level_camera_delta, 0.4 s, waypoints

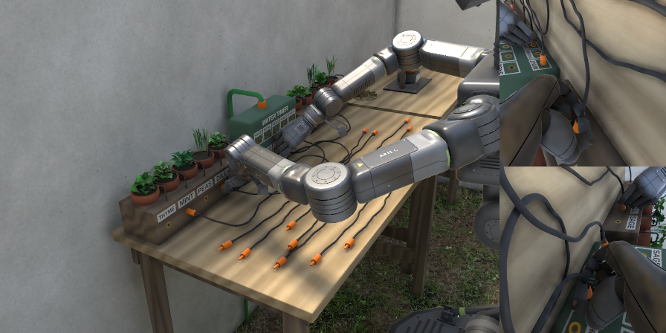R 66 697 1495, -52 74 42, -54 9 -83, 0, tips 19 37 104, 20 55 106, 7 44 66, -10 41 59, -22 41 52. L -99 693 1252, -62 74 28, -60 -21 -78, 0, tips 19 -37 104, 19 -55 106, 6 -44 66, -10 -41 58, -21 -40 53. Base. Camera 1524, -3 44 90, 100 6 0

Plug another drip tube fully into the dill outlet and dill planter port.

R502498498500501500514t498490503i497513502m500499508r500499507l501498506 L503499498501499500515t497511503i498488502m500500507r500502506l500501507 B501500499
